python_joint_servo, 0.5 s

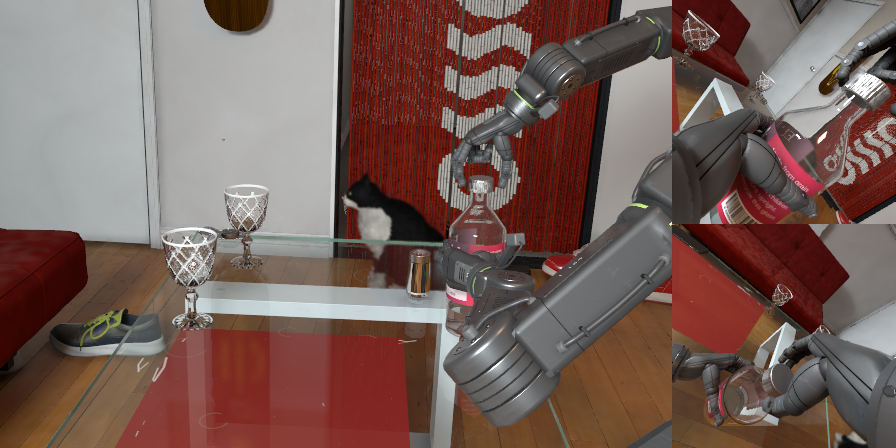R joints 118 15 -109 102 83 -50 57, 494 80 628, 0 -1 -100, 79 61 -1, 49, tips 13 8 105, 20 70 105, 6 70 106, -8 33 55, -18 33 50. L joints 21 51 -57 120 134 31 0, 496 85 508, 44 -90 -6, -90 -44 0, 81, tips 14 16 101, 18 -86 105, 3 -83 106, -10 -82 103, -23 -81 89. Torso joints 279. Camera -279 1041 933, 73 -62 -30, -64 -77 3
right.servo_j([2.054, 0.257, -1.901, 1.776, 1.453, -0.879, 0.990])
right.gripper.move(0.049)
right.move_thumb(0.013, 0.008, 0.105)
right.move_index(0.020, 0.070, 0.105)
right.move_middle(0.006, 0.070, 0.106)
right.move_ring(-0.008, 0.033, 0.055)
right.move_little(-0.018, 0.033, 0.050)
left.servo_j([0.368, 0.896, -0.996, 2.101, 2.336, 0.547, 0.002])
left.gripper.move(0.081)
left.move_thumb(0.014, 0.016, 0.101)
left.move_index(0.018, -0.086, 0.105)
left.move_middle(0.003, -0.083, 0.106)
left.move_ring(-0.010, -0.082, 0.103)
left.move_little(-0.023, -0.081, 0.089)
torso.move(0.279)

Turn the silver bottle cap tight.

right.servo_j([2.024, 0.288, -1.882, 1.764, 1.493, -0.829, 0.827])
right.gripper.move(0.050)
right.move_little(-0.018, 0.033, 0.049)
left.servo_j([0.370, 0.896, -0.998, 2.102, 2.345, 0.548, 0.001])
left.gripper.move(0.073)
left.move_thumb(0.011, -0.004, 0.105)
left.move_index(0.017, -0.064, 0.108)
left.move_middle(0.004, -0.068, 0.105)
left.move_ring(-0.010, -0.074, 0.104)
left.move_little(-0.023, -0.079, 0.090)
